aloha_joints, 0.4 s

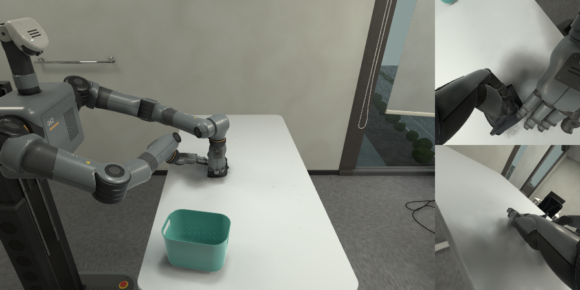R joints 65 20 -73 84 -149 53 -118, 521 184 -19, 10 15 -98, 87 47 16, 26, tips 58 103 74, 33 138 103, 6 153 101, -22 145 96. L joints 61 29 -52 72 62 -97 -37, 623 147 35, -8 64 -77, -9 76 64, 0, tips 15 -35 123, 24 -51 125, 6 -50 125, -13 -51 121. Torso joints 717. Camera 658 -917 711, -1 88 -47, 100 1 -1
[1.060, 0.508, -0.902, 1.259, 1.082, -1.699, -0.646, 0.00, 0.015, -0.035, 0.123, 0.024, -0.051, 0.125, 0.006, -0.050, 0.125, -0.013, -0.051, 0.121, 1.134, 0.350, -1.268, 1.475, -2.602, 0.928, -2.061, 0.27, 0.058, 0.103, 0.074, 0.033, 0.138, 0.103, 0.006, 0.153, 0.101, -0.022, 0.145, 0.096, 0.717]

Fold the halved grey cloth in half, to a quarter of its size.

[1.068, 0.497, -0.904, 1.247, 1.082, -1.699, -0.644, 0.50, 0.017, -0.014, 0.124, 0.026, -0.079, 0.125, 0.006, -0.079, 0.125, -0.015, -0.076, 0.121, 1.135, 0.346, -1.269, 1.457, -2.573, 0.920, -2.082, 0.28, 0.058, 0.103, 0.074, 0.034, 0.143, 0.097, 0.006, 0.153, 0.101, -0.021, 0.140, 0.102, 0.716]
